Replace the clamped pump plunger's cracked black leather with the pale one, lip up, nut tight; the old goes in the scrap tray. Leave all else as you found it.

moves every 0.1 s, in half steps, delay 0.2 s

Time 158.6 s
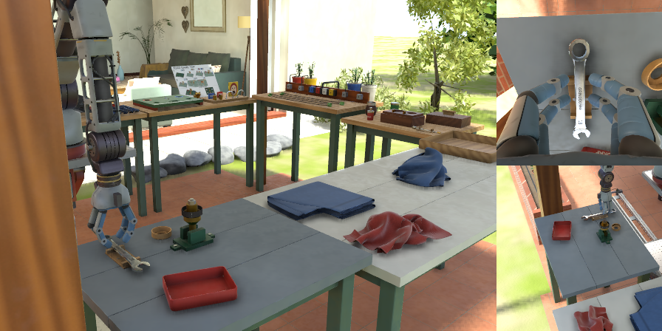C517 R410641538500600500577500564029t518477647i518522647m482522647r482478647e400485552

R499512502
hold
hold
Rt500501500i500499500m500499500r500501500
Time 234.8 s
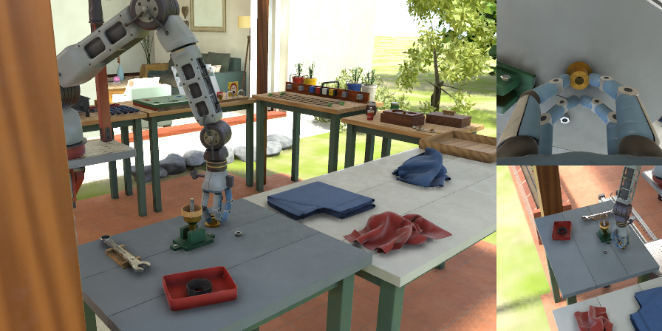C517 R476642580500600500544500590022t518481646i518520646m482506642r482494642e435495592

hold
R500470500
R500436500
R499408502
R500398500
R498392496
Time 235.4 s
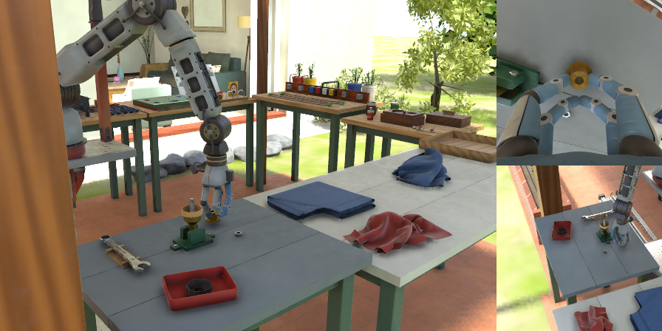C517 R476633580500600500544500590022t518481646i518520646m482506642r482494642e430486594

R496394489
R488408467
R478428441
R470462416
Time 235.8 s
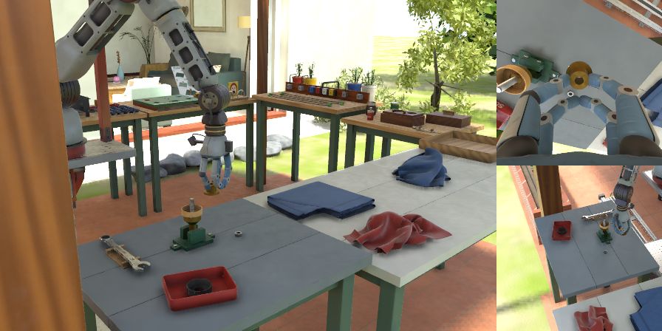C517 R475611579500600500544500590022t518481646i518520646m482506642r482494642e417473595

R465492407
R468510409
R471512422i499479492
R478510441
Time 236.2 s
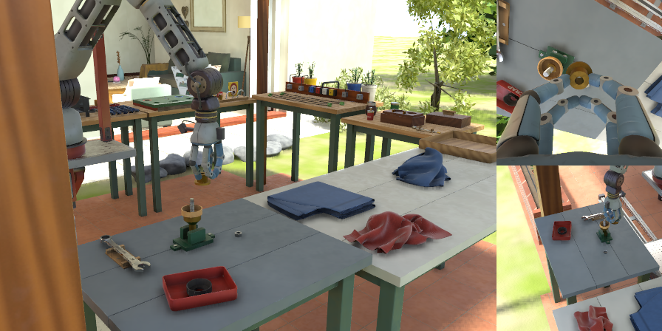C517 R468605561500600500544500590022t518481646i518520646m482506642r482494642e411471586

R485508462i499479492
R494504482i499479492
Ri499479492
Ri498479492
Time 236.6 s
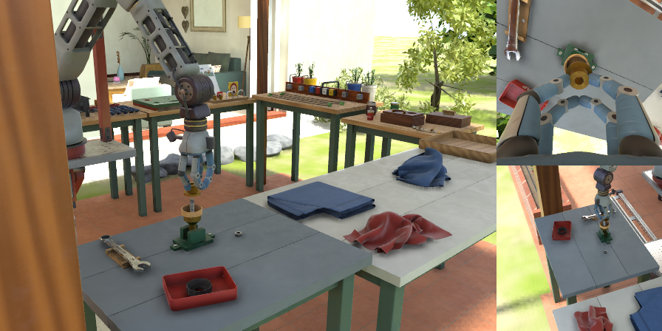C517 R464607550500600500544500590022t518481646i518520646m482506642r482494642e410473581

Ri498479492
Ri498479492
R500504500i498479492
R500508500i498479492
R500510500i498479492
